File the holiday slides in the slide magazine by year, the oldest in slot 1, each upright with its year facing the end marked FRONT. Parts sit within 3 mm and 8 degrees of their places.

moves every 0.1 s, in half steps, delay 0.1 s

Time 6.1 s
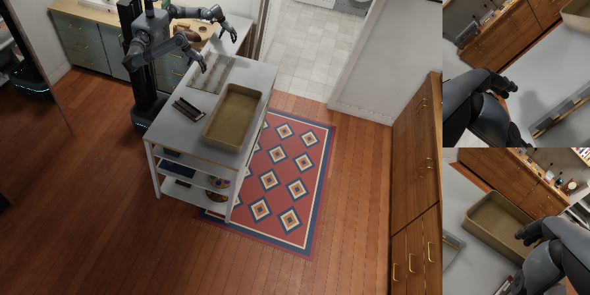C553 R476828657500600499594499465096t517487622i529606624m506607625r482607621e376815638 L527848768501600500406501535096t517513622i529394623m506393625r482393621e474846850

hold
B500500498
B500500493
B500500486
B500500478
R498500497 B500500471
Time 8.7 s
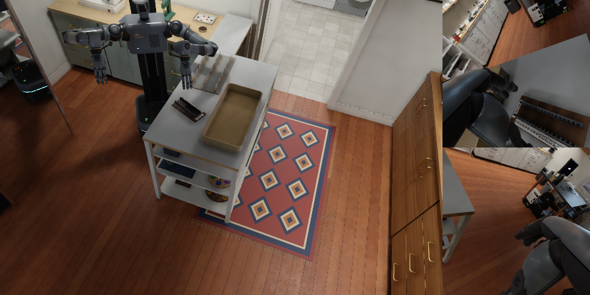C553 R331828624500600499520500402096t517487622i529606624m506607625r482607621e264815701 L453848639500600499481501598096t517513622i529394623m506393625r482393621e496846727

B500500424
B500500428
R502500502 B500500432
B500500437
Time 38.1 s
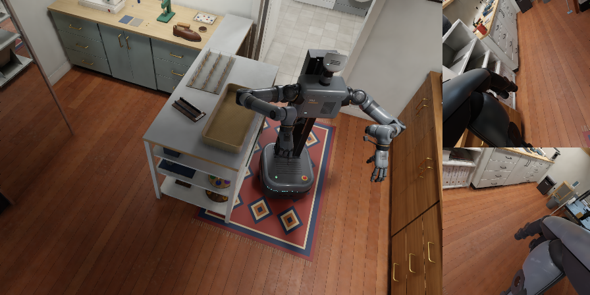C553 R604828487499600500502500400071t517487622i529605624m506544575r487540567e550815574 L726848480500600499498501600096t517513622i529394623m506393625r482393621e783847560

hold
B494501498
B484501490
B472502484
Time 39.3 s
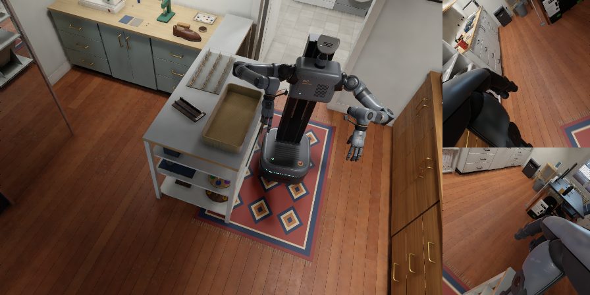C553 R582828546500600500483500401071t517487622i529605624m506544575r487540567e546815642 L701848517500600499517501599096t517513622i529394623m506393625r482393621e773847584

B450500472
R500506496 B460500478
B471499482
R501506493 L502506495 B483499490
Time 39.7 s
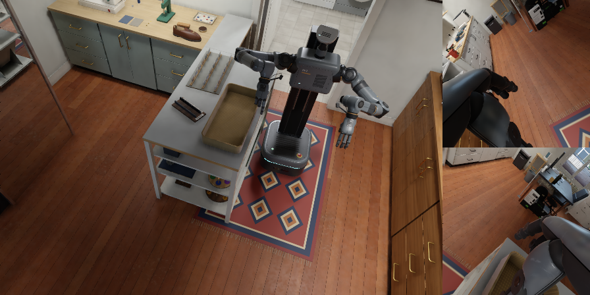C553 R577828577499600499474499403071t517487622i529605624m506544575r487540567e549815676 L692847537500600499526501597096t517513622i529394623m506393625r482393621e769847597

hold
hold
hold
R498502501
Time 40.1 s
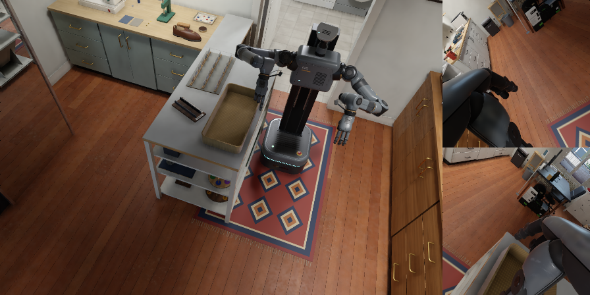C553 R577828582499600499473499404071t517487622i529605624m506544575r487540567e550815681 L692848541500600499527501596096t517513622i529394623m506393625r482393621e770847600

hold
hold
hold
hold
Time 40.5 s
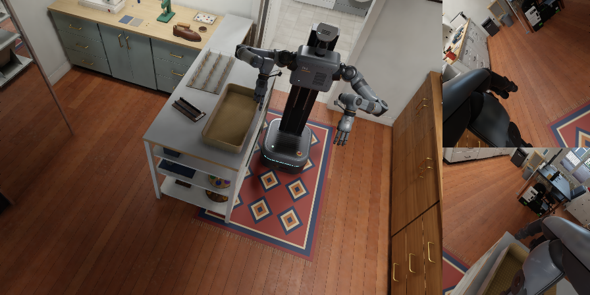C553 R576828583499600499473499404071t517487622i529605624m506544575r487540567e550815682 L691848541500600499528501596096t517513622i529394623m506393625r482393621e769847599

hold
hold
R501500502 L501500502 B500500500
R500490500e501488497 L500490500e499486498
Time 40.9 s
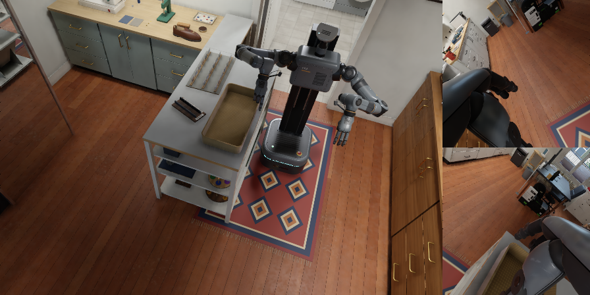C553 R576828582499600500473500404071t517487622i529605624m506544575r487540567e550815682 L691848540500600499528501596096t517513622i529394623m506393625r482393621e769847599

R500476500e499472498 L500476500e499470498
R500462500e499458498 L500460500e499456498
R501452502e500452496 L501450502e498450497
R501446502e502452495 L501446502e497450495
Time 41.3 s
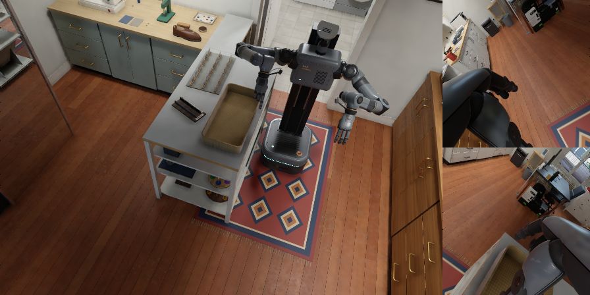C553 R576823582499600500473500404071t517487622i529605624m506544575r487540567e550810682 L691842540500600499528501596096t517513622i529394623m506393625r482393621e769842599

R500454500e500458496 L500456500e498456497
R500462500e501460497 L499462498e499458498
R500464500e500460500 L500466500e499458498
R498466501e500462500 L500466500e500460500
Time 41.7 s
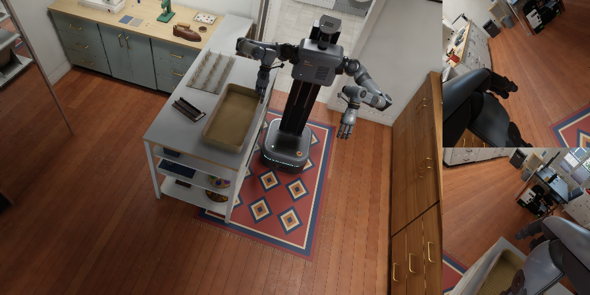C553 R576812582499600500473499404071t517487622i529605624m506544575r487540567e550801681 L691832540500600499528501596096t517513622i529394623m506393625r482393621e769832599

R498468501e500460500 L501468502e500460500
R501478502e499462503 L500476500e502464503
R501492502
R500500500
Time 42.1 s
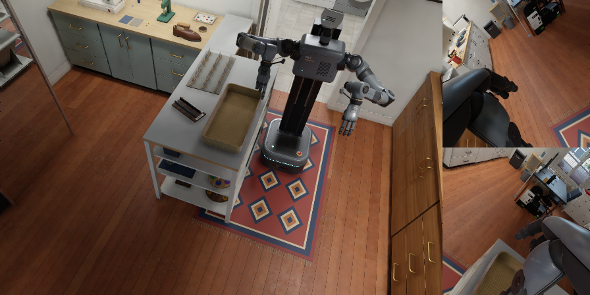C553 R576805583499600500473500404071t517487622i529605624m506544575r487540567e550793682 L691825540500600499528501596096t517513622i529394623m506393625r482393621e769824599

hold
hold
hold
E497500
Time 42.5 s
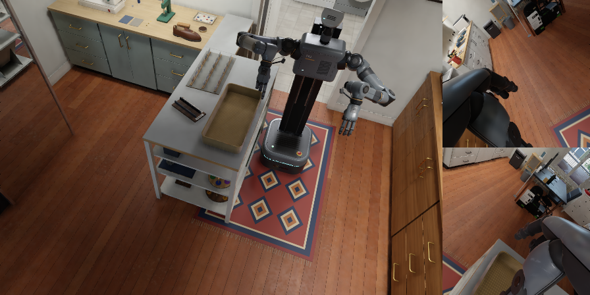C553 R576805582499600500473500404071t517487622i529605624m506544575r487540567e550792682 L691825540500600499528501596096t517513622i529394623m506393625r482393621e769824599

E482498
E455495
E422491
E391488
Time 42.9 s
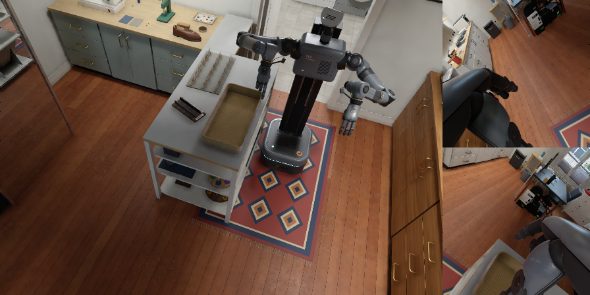C553 R576805582499600500473499404071t517487622i529605624m506544575r487540567e550792682 L691825540500600499528501596096t517513622i529394623m506393625r482393621e769823599

E368485
E355484
E354484
E366486
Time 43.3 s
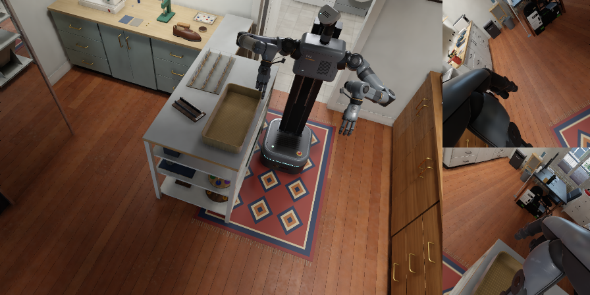C553 R576805582499600500473499404071t517487622i529605624m506544575r487540567e550792682 L691825540500600499528501596096t517513622i529394623m506393625r482393621e769823599

E389488
E422491
hold
hold
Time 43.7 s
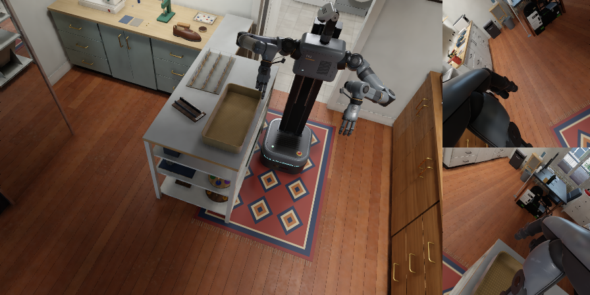C553 R576805582499600500473499404071t517487622i529605624m506544575r487540567e550792682 L691825540500600499528501596096t517513622i529394623m506393625r482393621e769823599

hold
hold
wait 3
R502502500
R508504499500498498500
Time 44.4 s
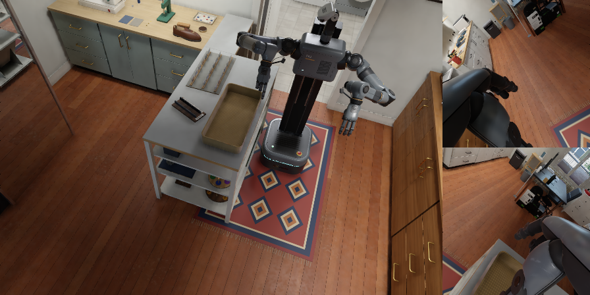C553 R576805582499600500473499404071t517487622i529605624m506544575r487540567e550792682 L691825540500600499528501596096t517513622i529394623m506393625r482393621e769823599

R520508498499496492500
R536512496500492484500
R552516497500488476500
R566516497499486468500
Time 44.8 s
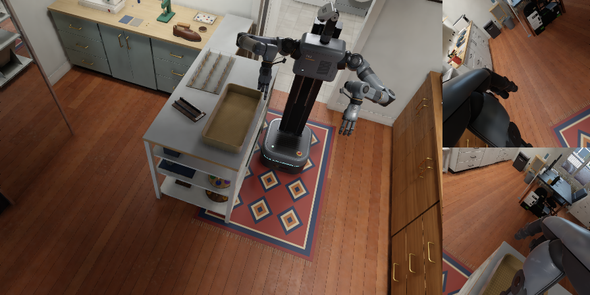C553 R580806582505600500476501403071t517487622i529605624m506544575r487540567e550794681 L691825540500600499528501596096t517513622i529394623m506393625r482393621e769823599

R578514500498484460500e498540484
R587506503499482450500
R593498508500482442500
R594486514499482434500
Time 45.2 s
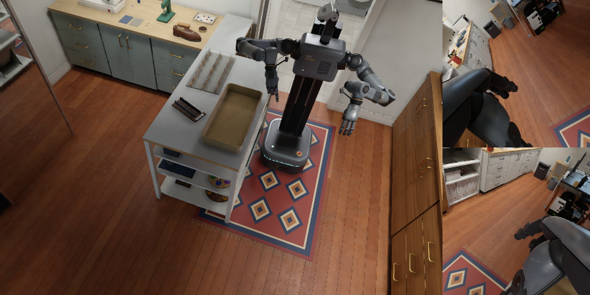C553 R598808582534594501489505401071t517487622i529605624m506544575r487540567e549802678 L691825540500600499528501596096t517513622i529394623m506393625r482393621e769824599

R587470521500484424500
R571450525503488415500
R547434529505492407500e515584507
R517420530508496401500e518588520
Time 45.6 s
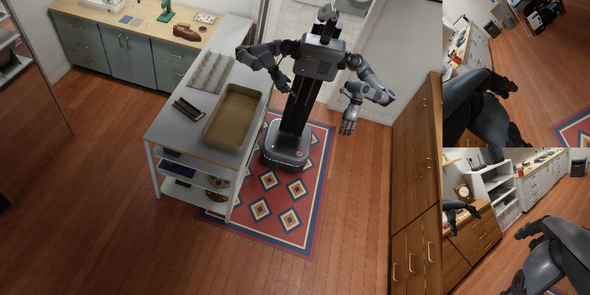C553 R618800586577563508504508400071t517487622i529605624m506544575r487540567e551817677 L691825540500600499528501596096t517513622i529394623m506393625r482393621e769824599

R481414528511500394500e525592530
R440414526515504388500e534594539
R396426525518508386500e542594552
R352446525522512381500e551590563
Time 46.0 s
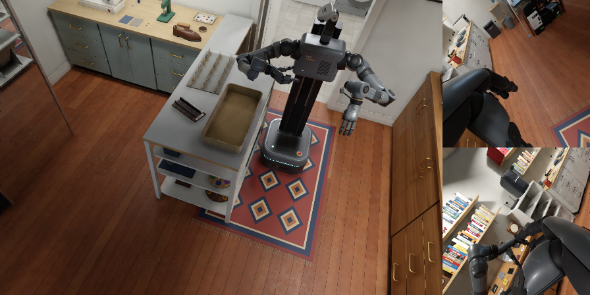C553 R616779592599491510511509401071t517487622i529605624m506544575r487540567e556836684 L691825540500600499528501596096t517513622i529394623m506393625r482393621e769824599

R314474529524514379500e560586574
R283510540524516377500e571576583
R265550556524518377500e580566590
R259592579522520377500e588554597
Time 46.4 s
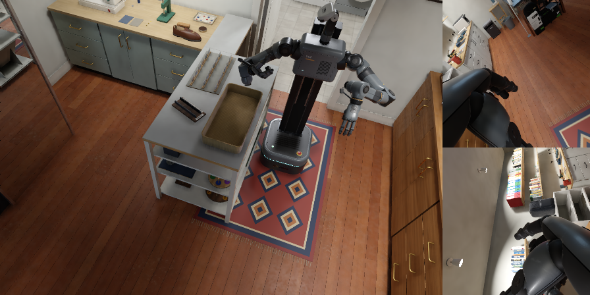C553 R577770598557418493512516402071t517487622i529605624m506544575r487540567e568854700 L691825540500600499528501596096t517513622i529394623m506393625r482393621e769824599

R265630605518522380500e597542601
R286660633516522382500e605528600
R317678660510524386500e611512597
R350686684507526391500e614496593
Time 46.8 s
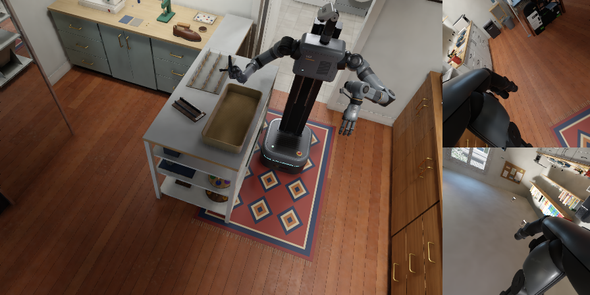C553 R524795619471407477513520403071t517487622i529605624m506544575r487540567e588863722 L691825540500600499528501596096t517513622i529394623m506393625r482393621e769824599

R379686712503530393500e613482585
R400672736499534396500
R420644741496536402500e580472554
R444612735491534410500e558474538
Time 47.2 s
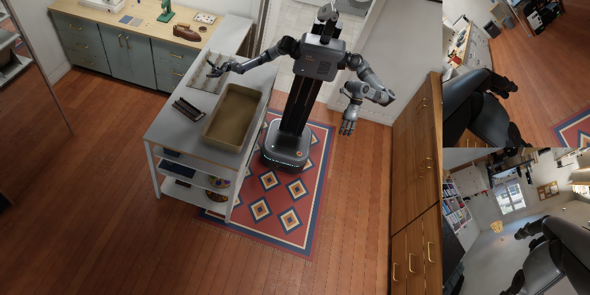C553 R493834663411456487506515401071t517487622i529605624m506544575r487540567e611858741 L691825540500600499528501596096t517513622i529394623m506393625r482393621e769824599

R472582718486532421500e545476528
R500556699483530429500e540478522
R523536683480530438500e536478518
R539518661476526446500e532476519
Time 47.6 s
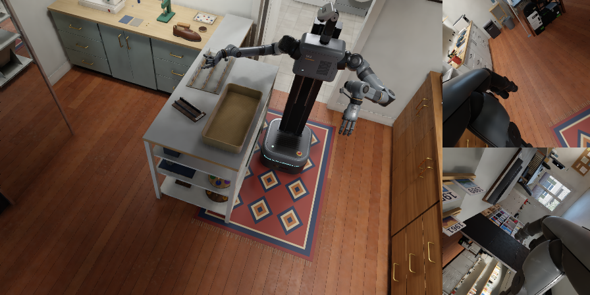C553 R486855711402515511490507401071t517487622i529605624m506544575r487540567e622851750 L691825540500600499528501596096t517513622i529394623m506393625r482393621e769824599

R546504638477522452500e528474519
R552494615478520460500e526472519
R552486595480516466500e524472518
R552482577481512472500e522474516
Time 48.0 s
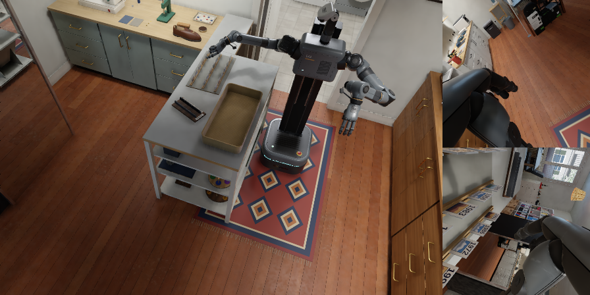C553 R496858742416551520474496403071t517487622i529605624m506544575r487540567e629846753 L691825540500600499528501596096t517513622i529394623m506393625r482393621e769824599

R547478562484510478500e519478512
R539480546486508483500e515482511
R532484535491506487500e513484509
R525490524493504491500e509488505 L500502500
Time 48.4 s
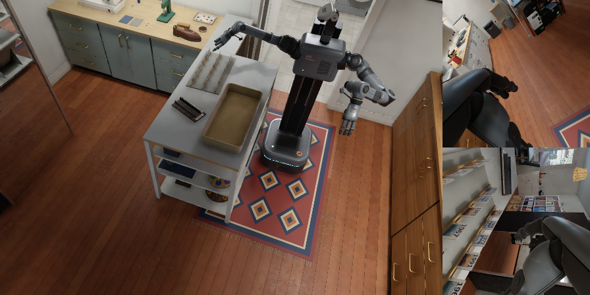C553 R507854756428567519466489407071t517487622i529605624m506544575r487540567e633842756 L691825540500600499528501596096t517513622i529394623m506393625r482393621e769824599

R514494515495504494500e504492504
R505498506
hold
R500502500
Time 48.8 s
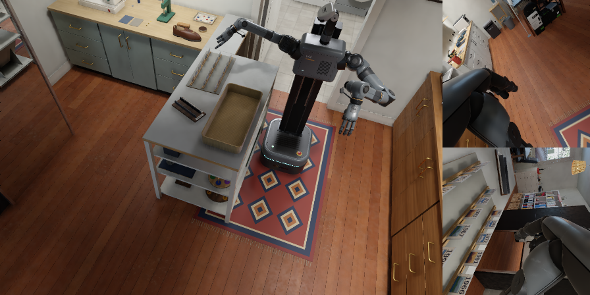C553 R510852759432571518462487408071t517487622i529605624m506544575r487540567e634841756 L691825540500600499528501596096t517513622i529394623m506393625r482393621e769824599

hold
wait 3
R500504498
hold
R500504500
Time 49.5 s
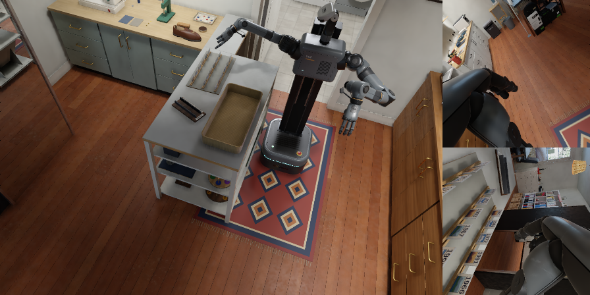C553 R510852759431570518463488408071t517487622i529605624m506544575r487540567e634841756 L691825540500600499528501596096t517513622i529394623m506393625r482393621e769824599

hold
hold
R500522500t500504501i499491501e493518489
R500542500500498498500t500510502i499485502e490538477
R500550500t500511501i499484501e487546471
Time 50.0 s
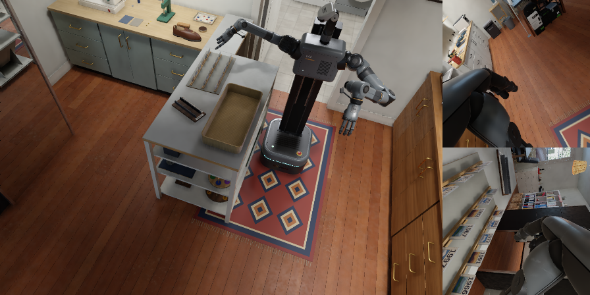C553 R511855759432571518463488408066t517489623i528600624m506544575r487540567e634842755 L691825540500600499528501596096t517513622i529394623m506393625r482393621e769824599

R500544500t500512500i499487500e489542471
R500528500t500512500i499491500e494524481
Rt500512500
Rt500507501i500494500
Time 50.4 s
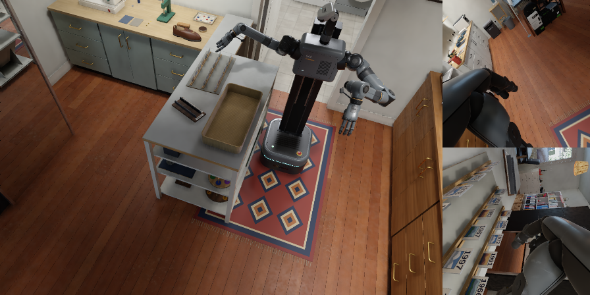C553 R510863759432571518463488408043t517504623i527584625m506544575r487540567e632851749 L691824540500600499528501596096t517513622i529394623m506393625r482393621e769824599

Rt501517500i499483498m500500498r500500498
Rt500499500i500499500m500500501r500501500
Rt499499499i500505500m500500501r500500501
Rm500500501r500500501
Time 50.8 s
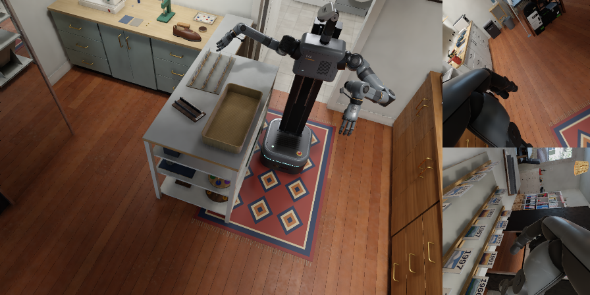C553 R510863759432571518463488408029t517514624i526575625m506544575r487540566e632851749 L691825540500600499528501596096t517513622i529394623m506393625r482393621e769824599

hold
hold
R498518500
R498538498
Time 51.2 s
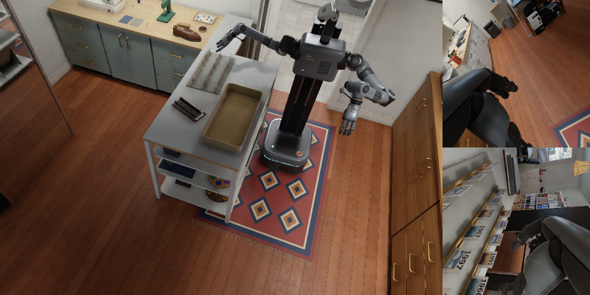C553 R510863759432571518463488408036t516511623i527582625m506544575r487540567e632851749 L691825540500600499528501596096t517513622i529394623m506393625r482393621e769824599

R498558496
R496566496500500502500
R498558498
R498540498
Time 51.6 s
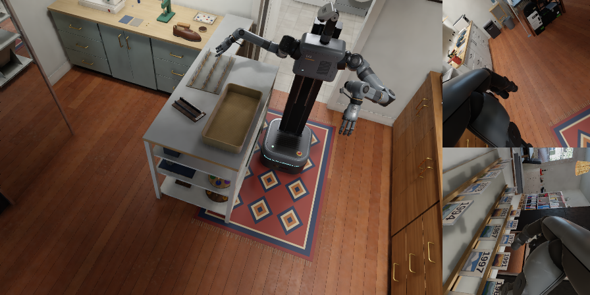C553 R510875758431571518463488408036t516511623i527582625m506544575r487540567e632854746 L691825540500600499528501596096t517513622i529394623m506393625r482393621e769824599

R500522498
hold
hold
hold
R500514500
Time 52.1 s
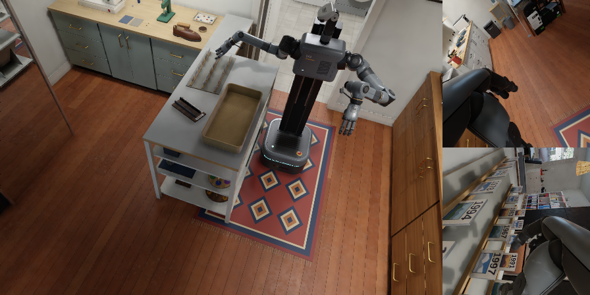C553 R509878758431570518463488408036t516511623i527582625m506544575r487540567e632856745 L691825540500600499528501596096t517513622i529394623m506393625r482393621e769824599

R500528500
R500534500
R500530500
R500520500
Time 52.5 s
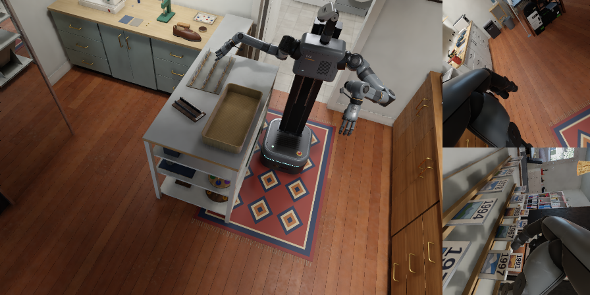C553 R509883758431570518463488408036t516511623i527582625m506544575r487540567e632857744 L691825540500600499528501596096t517513622i529394623m506393625r482393621e769824599

hold
hold
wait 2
Rt501504500i500497500
Rt500506500i499495500
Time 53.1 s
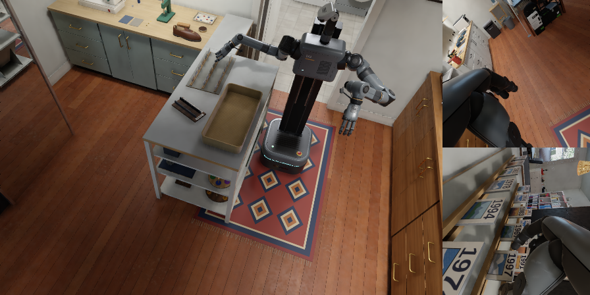C553 R509885758431570518463488408036t516511623i527582625m506544575r487540567e632857743 L691825540500600499528501596096t517513622i529394623m506393625r482393621e769824599

hold
Rt500504500i500495500
Rt500500501i500498500
Rt501501500i500497500m500500498r500500498
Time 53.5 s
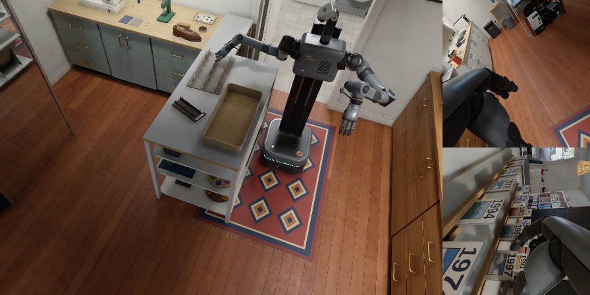C553 R509885758431570518463488408030t516515623i526578625m506544575r487540567e632857743 L691825540500600499528501596096t517513622i529394623m506393625r482393621e769824599

R500500500t501503500i500497500m500500497r500500497
R500484500m500500497
R498468500t500504500i500497500m500500497r500501498
R486454501
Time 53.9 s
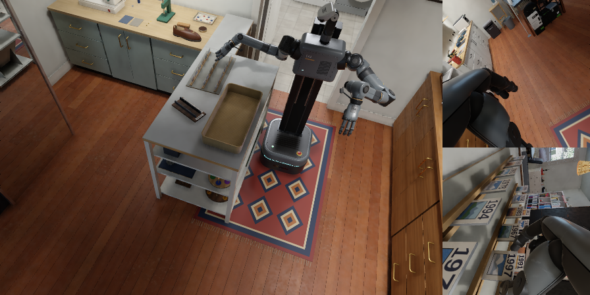C553 R509882758431570518463488408030t517515624i526577625m506544572r487540564e632857743 L691825540500600499528501596096t517513622i529394623m506393625r482393621e769824599

R474444499r500500499
R458442480502502500500m500500499r500500499
R447448457502504500500
R444470429502506500500
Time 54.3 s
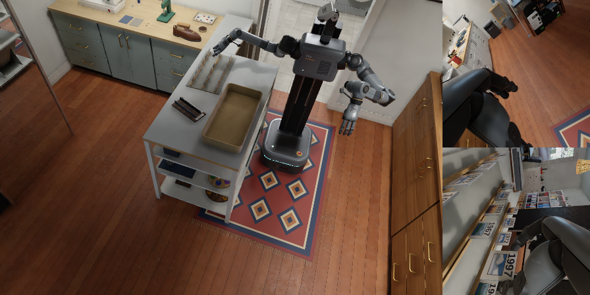C553 R503870756432570519462488408029t516515624i526578625m506544570r487541563e627854747 L691824541500600499528501596096t517513622i529394623m506393625r482393621e769824599

R449490411504508498500
R452500404504510498500e459524476
R454500404502510500500e454528467
R452500404502510500500e448528463
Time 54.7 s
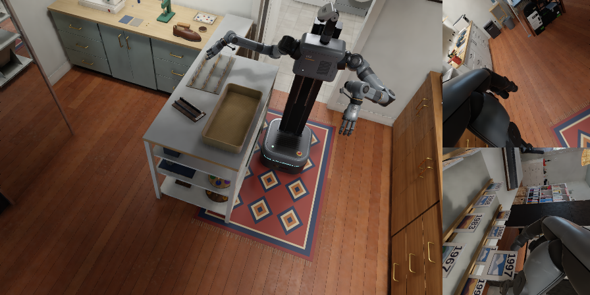C553 R492867737434571525457491410029t516515624i526578625m506544570r487541562e618856745 L691825540500600499528501596096t517513622i529394623m506393625r482393621e769824599

R452500404504510500500e444524460
R452500404504508500500e439522454
R454500404502508500500
R454502404502510498500
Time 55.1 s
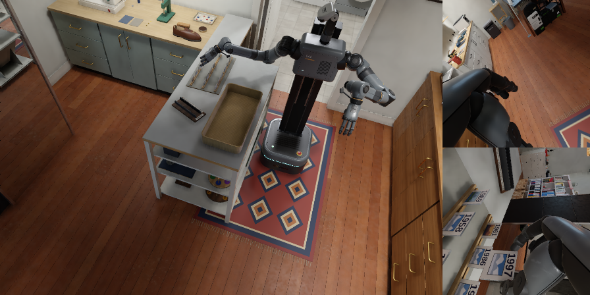C553 R481867717436571530451493413029t516515624i526578625m506544570r487541562e607861736 L691825540500600499528501596096t517513622i529394623m506393625r482393621e769824599

R452500404504510498500
R452500404504510500500
R452500404504508500500
R454500404504508500500
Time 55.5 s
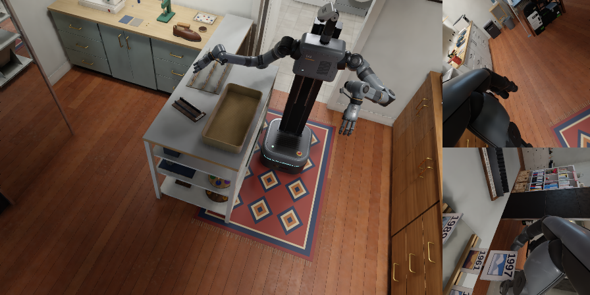C553 R471866696440571536444495417029t516515624i526578625m506544570r487541562e593864724 L691825540500600499528501596096t517513622i529394623m506393625r482393621e769824599

R454500404502510500500e440494424
R454500404502510500500e441490420
R452500404502508500500e444480421
R452500404504508498500e446472421
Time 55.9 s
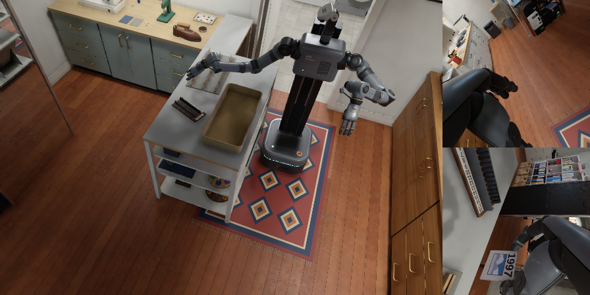C553 R461866676444571542438498421029t516515624i526578625m506544570r487541562e580863708 L691825540500600499528501596096t517513622i529394623m506393625r482393621e769824599

R454500404504508498500
R454502404502508500500
R454502404502508500500
R457506412502508500500
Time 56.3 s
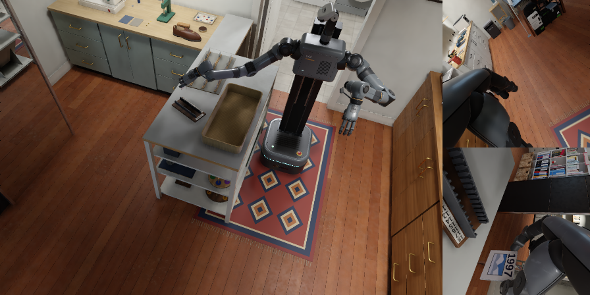C553 R451866655448571547433500426029t516515624i526578625m506544570r487541562e569856690 L691825540500600499528501596096t517513622i529394623m506393625r482393621e769824599

R462510425502508500500
R474524446
R485530467
R494526484
